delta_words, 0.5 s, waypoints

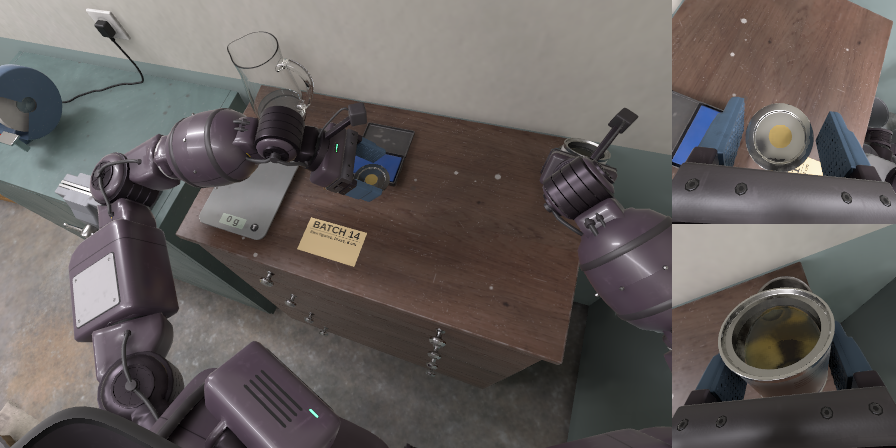R 304 674 399, 36 70 62, 86 1 -51, 71. L -48 605 385, 76 64 -9, -13 1 -99, 69. Camera 1713, -16 89 43, 98 18 0

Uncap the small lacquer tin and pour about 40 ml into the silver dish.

R right 3 down 5 away 6 tipnear 17 tipleft 10 close 10 L right 0 close 10
